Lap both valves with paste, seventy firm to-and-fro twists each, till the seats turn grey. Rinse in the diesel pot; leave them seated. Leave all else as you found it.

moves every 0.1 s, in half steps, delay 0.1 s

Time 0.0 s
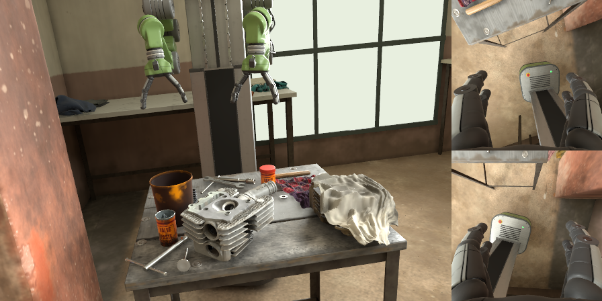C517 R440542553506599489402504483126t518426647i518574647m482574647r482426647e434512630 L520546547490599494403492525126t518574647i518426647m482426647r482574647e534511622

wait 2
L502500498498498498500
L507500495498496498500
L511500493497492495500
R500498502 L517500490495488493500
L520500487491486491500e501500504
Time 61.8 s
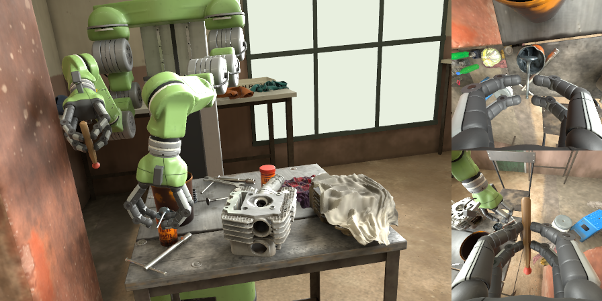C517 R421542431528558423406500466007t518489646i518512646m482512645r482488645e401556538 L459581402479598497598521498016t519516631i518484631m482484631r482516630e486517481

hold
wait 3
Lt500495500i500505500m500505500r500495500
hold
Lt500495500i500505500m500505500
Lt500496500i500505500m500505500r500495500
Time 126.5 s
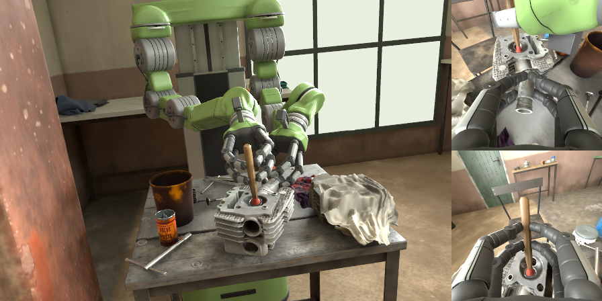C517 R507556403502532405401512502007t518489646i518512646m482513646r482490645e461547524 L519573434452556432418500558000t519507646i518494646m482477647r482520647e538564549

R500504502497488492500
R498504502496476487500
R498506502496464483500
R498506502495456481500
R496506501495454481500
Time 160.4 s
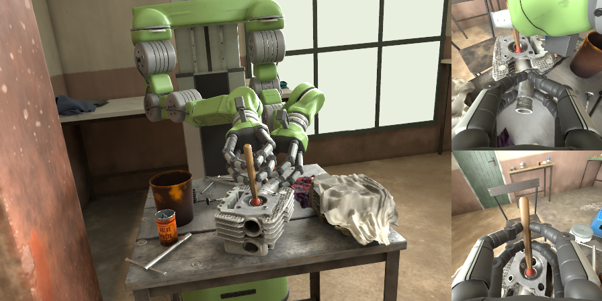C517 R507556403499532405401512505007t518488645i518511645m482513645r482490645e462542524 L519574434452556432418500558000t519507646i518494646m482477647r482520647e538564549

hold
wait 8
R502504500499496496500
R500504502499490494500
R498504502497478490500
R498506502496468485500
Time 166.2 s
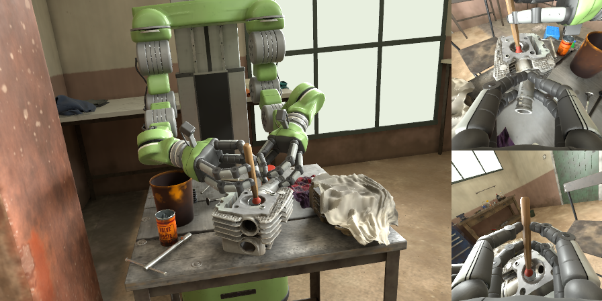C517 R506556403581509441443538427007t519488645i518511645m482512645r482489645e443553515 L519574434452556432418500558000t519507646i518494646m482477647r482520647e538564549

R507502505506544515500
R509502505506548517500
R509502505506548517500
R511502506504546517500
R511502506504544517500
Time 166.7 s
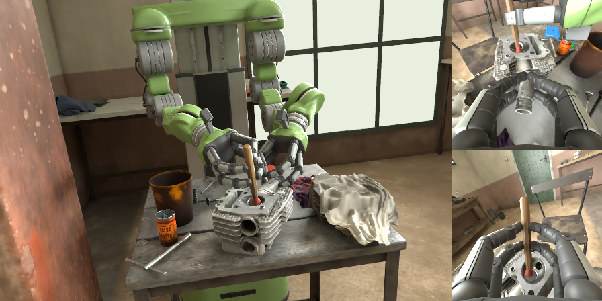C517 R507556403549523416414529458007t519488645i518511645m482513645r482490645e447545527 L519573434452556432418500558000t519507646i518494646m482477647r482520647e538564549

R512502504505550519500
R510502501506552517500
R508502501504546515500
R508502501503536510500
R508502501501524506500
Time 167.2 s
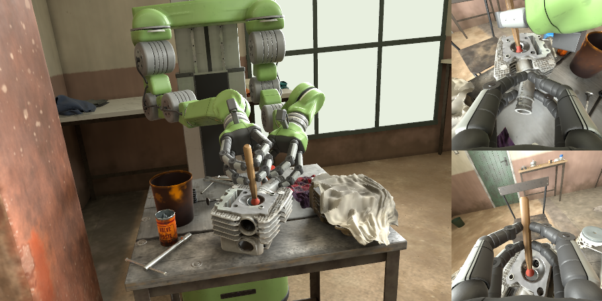C517 R507556403508532405401514496007t519488645i518511645m482513645r482490645e457542526 L519573434452556432418500558000t519507646i518494646m482477647r482520647e538564549

R506502503500514502500
R504502503
Re510556489
R504502503500502498500
hold
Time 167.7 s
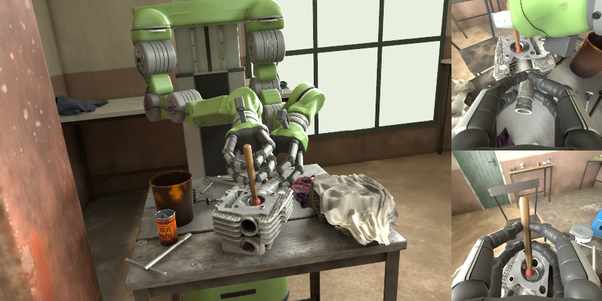C517 R507556403499532405401511505007t519488645i518511645m482513646r482490645e462542524 L519574434452556432418500558000t519507646i518494646m482477647r482520647e538564549

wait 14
Rt500526486m500462476r500528485
hold
hold
hold
R502502502499494494500
R502502502499488492500
R500504502497478490500
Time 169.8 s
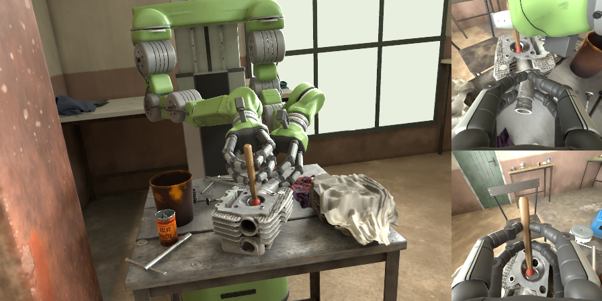C517 R507556403501532405401512503007t518488646i518511645m482513646r482490645e461542524 L519574434452556432418500558000t519507646i518494646m482477647r482520647e538564549

R500504502496468485500
R497504504497460481500
R497506504497456479500
R496504501495460481500
R496504499494468485500
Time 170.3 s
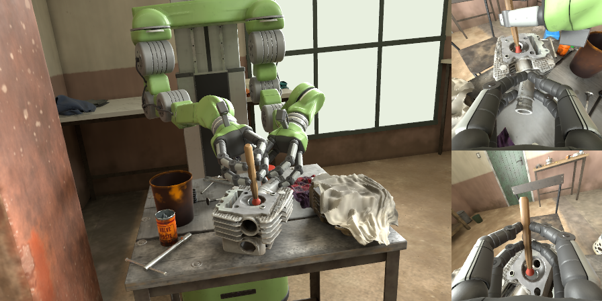C517 R507556403533528410407523473007t519488646i518511645m482513646r482490645e451542528 L519573434452556432418500558000t519507646i518494646m482477647r482520647e538564549

R500502500495480489500
hold
hold
hold
hold
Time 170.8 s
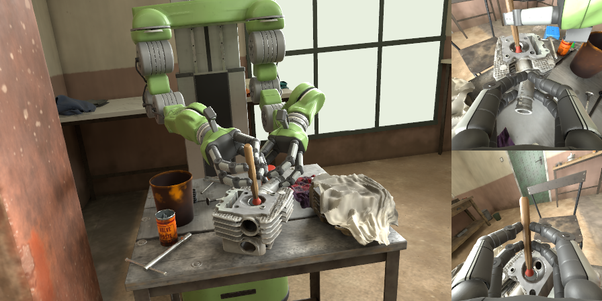C517 R507556403548523415414529459007t519488646i518511645m482513645r482490645e448543528 L519574434452556432418500558000t519507646i518494646m482477647r482520647e538564549

hold
hold
hold
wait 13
R499502504499500496500
R495502505499502494500
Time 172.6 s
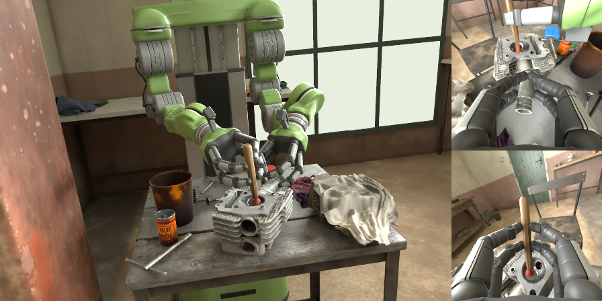C517 R507556403548522415414529458007t519488646i518511645m482513645r482490645e448544528 L519574434452556432418500558000t519507646i518494646m482477647r482520647e538564549

R495502507499502494500
R495502507497502494500t500526485r501530484
hold
hold
hold
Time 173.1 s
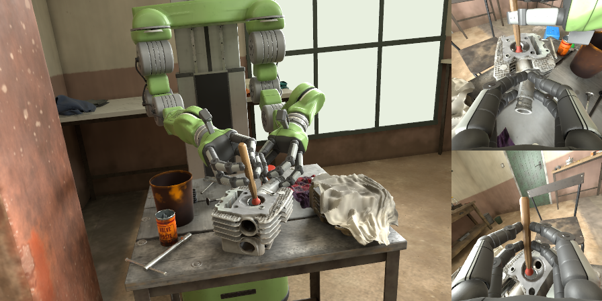C517 R505556404548519414414531459007t519488646i518511645m482513645r482489646e447545529 L519574434452556432418500558000t519507646i518494646m482477647r482520647e538564549

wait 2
R498504502501488496500
R496506499499476490500
R496506499496462483500
R496506499495452481500m501463476r501531482
R496504501492454483500
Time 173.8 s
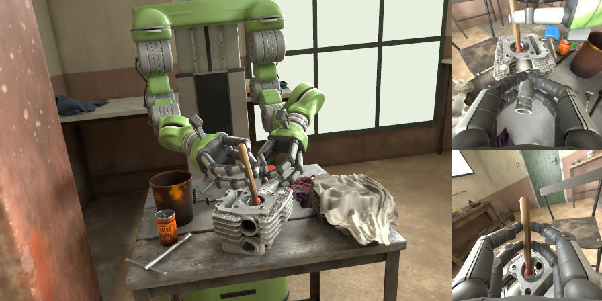C517 R505556403562514423424536445007t519488646i518511645m482512645r482489646e445552526 L519574434452556432418500558000t519507646i518494646m482477647r482520647e538564549

R498504502494462485500
R500502502496472487500
R500502502497482492500
R500502502500496498500
R501502504501508504500
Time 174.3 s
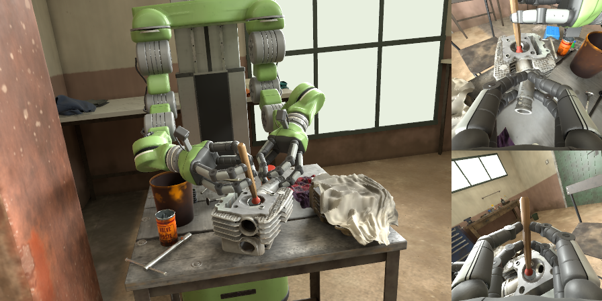C517 R504556403584502445449541424007t519488646i518511645m482512645r482489646e442557514 L519574434452556432418500558000t519507646i518494646m482477647r482520647e538564549

R505500507503520508500
R505502507504532513500
R507502507506540515500e515502551
R507502507508546517500
R505502505506544515500
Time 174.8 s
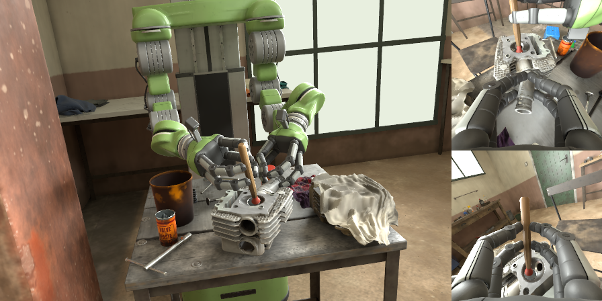C517 R505556404566513426428536442007t519488646i518511645m482512645r482489646e444556523 L519574434452556432418500558000t519507646i518494646m482477647r482520647e538564549

R505502505504538513500e517462526
R507502505504534513500e518474517 Le501500496
R507502505504532513500e521490507
R508502503506538513500
R508502503506544515500t499526485i501464476m501463477r501531482
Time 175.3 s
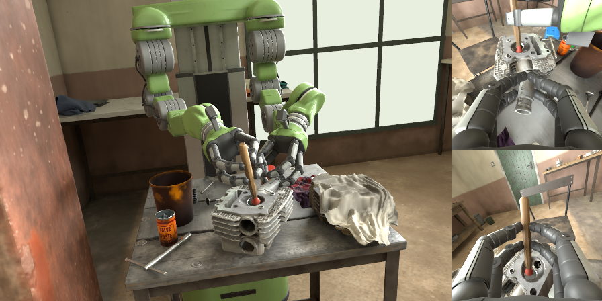C517 R505556404536523410408527470007t519488646i518511645m482512645r482489646e449549530 L519574434452556432418500558000t519507646i518494646m482477647r482520647e538564549

R506502503504544515500
R504500501504540513500
R504500501505530509500
R504500503501520506500
R500500502500508502500
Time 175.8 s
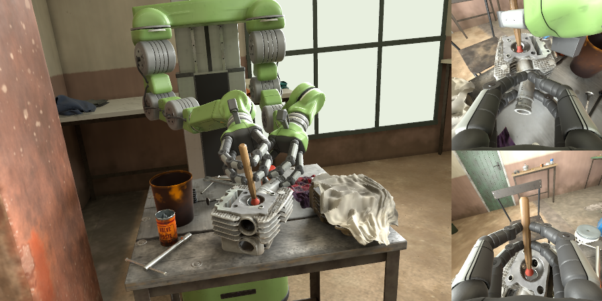C517 R506556404502530404401516503007t518488646i518511645m482513645r482489646e459549526 L520574434452556432418500558000t519507646i518494646m482477647r482520646e538564549

R500502502499496496500
R498502502497482490500
R495502503496470487500
R495504503494462485500e457518520
R496506501495456481500 Le500496500
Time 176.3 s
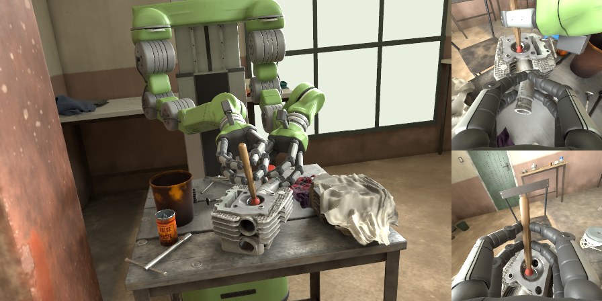C517 R505556404513528405402520492007t518488646i518511645m482512645r482489646e456549527 L519574434452556432418500558000t519507646i518494646m482477647r482520647e538564549

R494504501495458481500e464506509
R494504501494466485500 Le500496500
R498502502495476489500e484526496
R500502502 Le500494500
Re498512498
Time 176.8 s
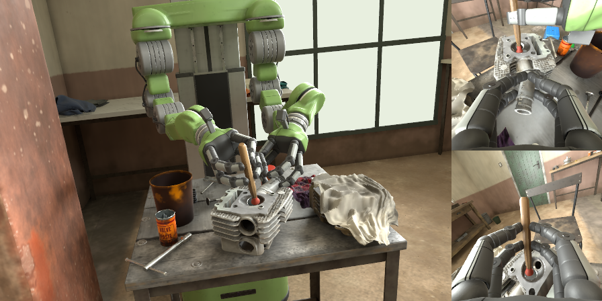C517 R505556404546520414413531461007t518488646i518511645m482512645r482489646e448552529 L519574434452556432418500558000t519507646i518494646m482477647r482520647e538565548

Le500492502
hold
hold
hold
Li500504498
hold
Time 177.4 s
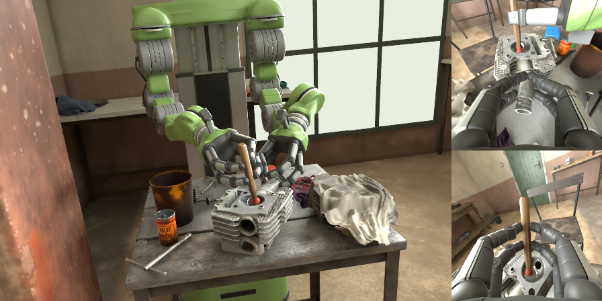C517 R505556404548519414414531459007t518488646i518511645m482512645r482489646e447552529 L519574434452556432418500558000t519508646i518495646m482477647r482520647e538564549

hold
Li500504499
hold
hold
hold
hold
hold
hold
hold
hold
hold
hold
hold
hold
hold
hold
hold
hold
hold
hold
hold
hold
hold
hold
hold
Rt501526485i500465477r500532481
hold
hold
hold
hold
hold
hold
hold
Li500503498
Lt500498499
hold
hold
hold
hold
hold
hold
hold
hold
hold
hold
hold
hold
hold
hold
hold
hold
hold
hold
hold
hold
Li500504499
hold
hold
hold
hold
hold
hold
hold
hold
hold
hold
hold
hold
Rt499526485i500465478r500533480
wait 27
R498498502
R496492499
R497480495
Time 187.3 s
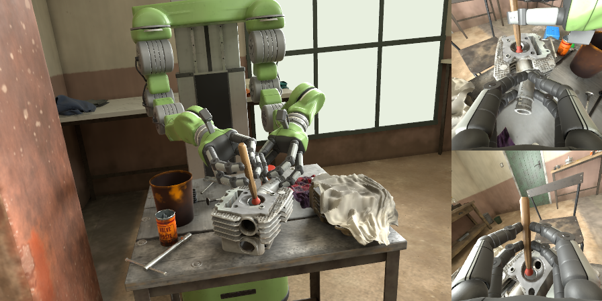C517 R505556404548519414414531459007t518488646i518511645m482512645r482489646e447552529 L519574434452556432418500558000t519508646i518495646m482477647r482520647e538564549

R495470491
R495476493
hold
R500496502
hold
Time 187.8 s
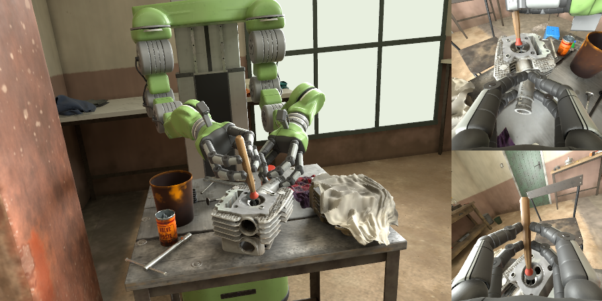C517 R504552402548520414414532459007t518488646i518511645m482512645r482489646e448551527 L519574434452556432418500558000t519508646i518495646m482477647r482520647e538564549

hold
hold
hold
R502498502
hold
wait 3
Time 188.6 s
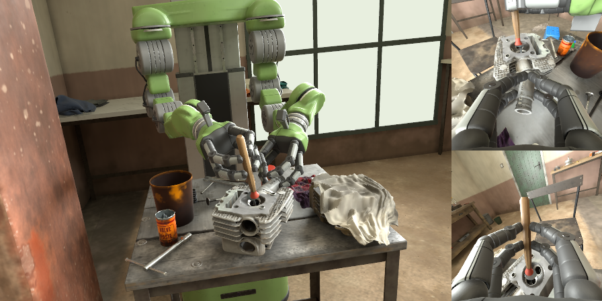C517 R505552402548519414414531459007t518488646i518511645m482512645r482489646e448551528 L519574434452556432418500558000t519508646i518495646m482477647r482520647e538564549

hold
Rt501526485i500466479r500533479
R500498502500500498500
hold
hold
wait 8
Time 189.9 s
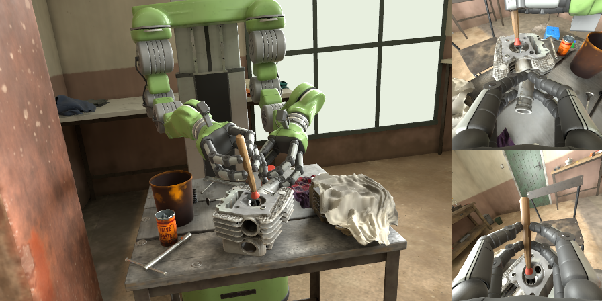C517 R505552402548519414414532459007t519488646i518511645m482512646r482489646e448551527 L519574434452556432418500558000t519508646i518495646m482477647r482520647e538564549

hold
hold
hold
hold
hold
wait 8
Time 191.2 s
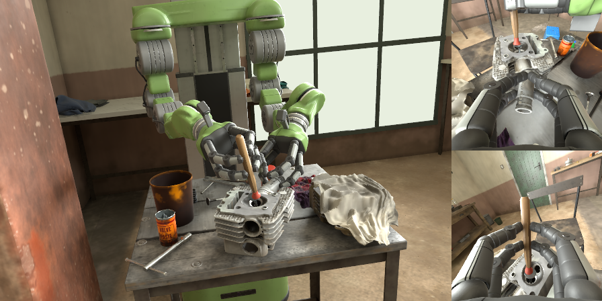C517 R505552402548519414414532459007t519488645i518511645m482512646r482489646e448551527 L519574434452556432418500558000t519508646i518495646m482477647r482519647e538564549

hold
Rm500463476r500534478
R497498504
hold
hold
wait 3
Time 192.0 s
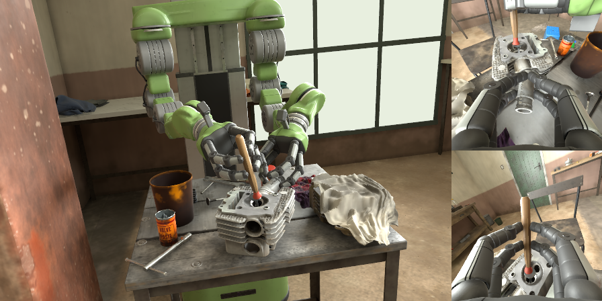C517 R505552402548518414415532459007t519488645i518512645m482512646r482489646e448551527 L520574434452556432418500558000t519508646i518495646m482477647r482519647e538564549

hold
hold
hold
hold
hold
hold
hold
hold
Rt499525486r500535477
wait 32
Rt500524487i500466480r500535476
hold
hold
hold
hold
hold
hold
hold
hold
hold
hold
hold
hold
hold
hold
hold
Li500503498
hold
hold
Li500503499
hold
hold
hold
hold
Rr500536475
hold
hold
hold
hold
hold
hold
hold
hold
hold
hold
hold
hold
Lt500497499i500504498
hold
hold
Li500504499
hold
hold
Lt500498499
hold
hold
hold
hold
hold
hold
hold
hold
hold
hold
hold
hold
hold
hold
R497498504500498502500
R497500504502496502500 L497498504
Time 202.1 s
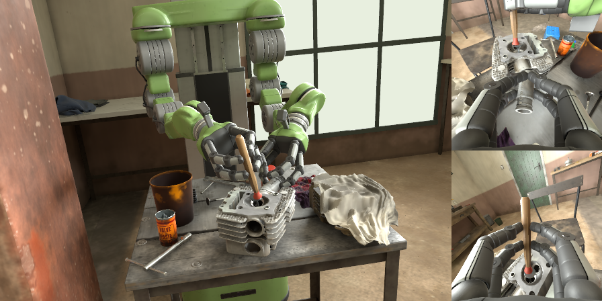C517 R505552402548518414415533459007t518488645i518512645m482512646r482489646e448551527 L520574434452556432418500558000t519508646i518495646m482477647r482519647e538564549

R500502502502494502500t500523488m500463475r500536474 L495498503
R502504502501492504500 L495498503498502502500
R504506503503488505500 L494498503
R508510503503486505500 L494498503498504502500
R508508503503486506500 L491498505495504503500
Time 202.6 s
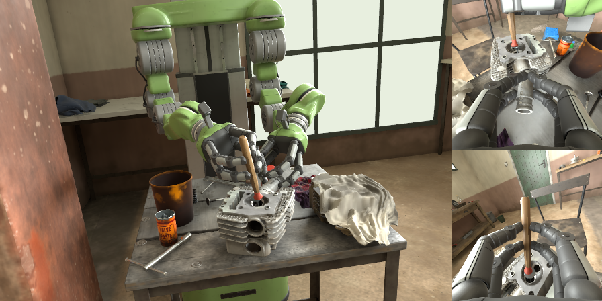C517 R506552402552519416416531455007t518488645i518512646m482512646r482489646e448552526 L519574435451555432419500558000t519508646i518495646m482477647r482519647e538564549

R508504501503486506500 L491498505
R508506501501486504500 L491498505496504501500
R508504501502486502500
R508504501502488502500 L494500503498502502500
R506502501502490502500 L494500503497502504500
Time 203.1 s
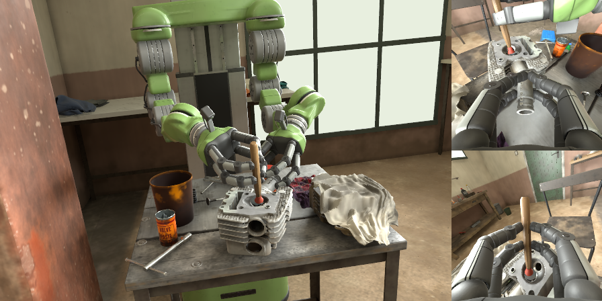C517 R509555402562523425422529445007t518488646i518512646m482513646r482490645e447552522 L517574435448552432421500561000t519508646i518495646m482476647r482519647e538565550

R504502501502494502500
R504504501502496502500 L498500502i500503498
hold
hold
Li500503499
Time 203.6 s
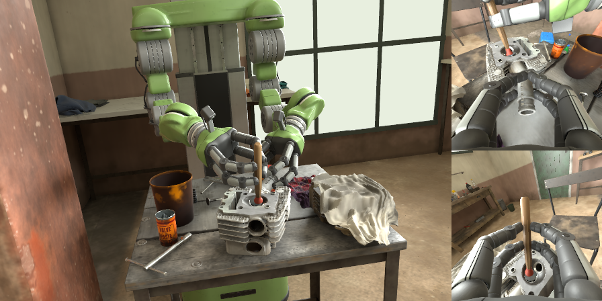C517 R510555402565525429424527441007t518488646i518512646m482513645r482490645e447551520 L516573436447550432421500561000t519508646i518495646m482477647r482520647e537565551

hold
hold
Rr500535477
hold
hold
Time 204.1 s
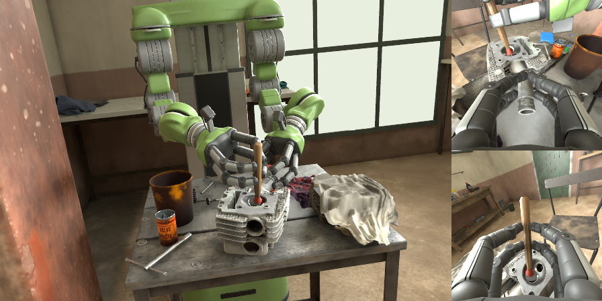C517 R510555402565525429424527440007t518488646i518512646m482513645r482490645e447551520 L516574435447550432421500561000t519508646i518494646m482477647r482520647e537565551

hold
hold
hold
hold
hold
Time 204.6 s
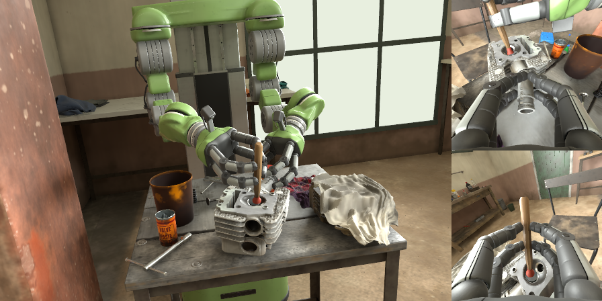C517 R510555402565525429424527440007t518488646i518512646m482513645r482490645e447551520 L516574435447550432421500561000t519508646i518494646m482477647r482520647e538565551

hold
hold
hold
Li500504498
Rr500533477
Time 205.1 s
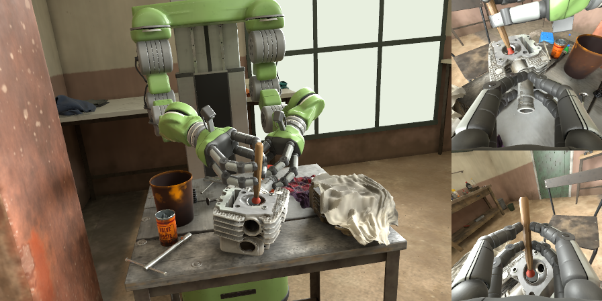C517 R510555402565526429424527440007t518488646i518511646m482513645r482490644e447551520 L516574435447550432421500561000t519508646i518494646m482477647r482520647e538565551

hold
Li500504499
Rr500533479
hold
hold
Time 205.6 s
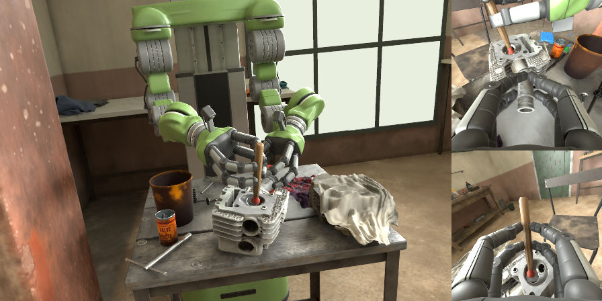C517 R510555402565526429424527440007t518488646i518512646m482514645r482491644e447551520 L516574435447550432421500561000t519508646i518495646m482477647r482520647e538565551

hold
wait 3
Rt501524487i499465478r499532479
hold
hold
hold
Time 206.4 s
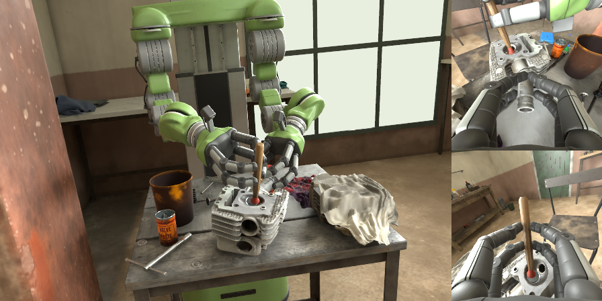C517 R510555402565526429424527440007t519488646i518511646m482514645r482491644e447551520 L516574435447550432421500561000t519508646i518495646m482477647r482520647e538565551

Rr499532480
Lm500506498
Li500503498
hold
hold
hold
Rt500524487r499531481
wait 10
Ri500465477r500530482
hold
hold
hold
hold
hold
hold
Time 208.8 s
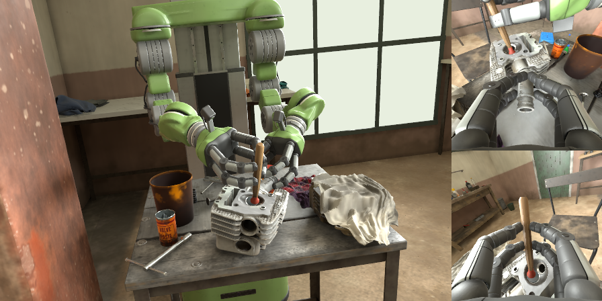C517 R510555402565526429424527440007t518488646i518511646m482514645r482491644e447551519 L516574435447550432421500561000t519508646i518495646m482477647r482520647e538565551

hold
hold
hold
Ri500464476r499530483
Li500504499
hold
hold
hold
hold
hold
hold
Rt500525487r499529484
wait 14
Rt501525486i499464475m499461475r499528485
hold
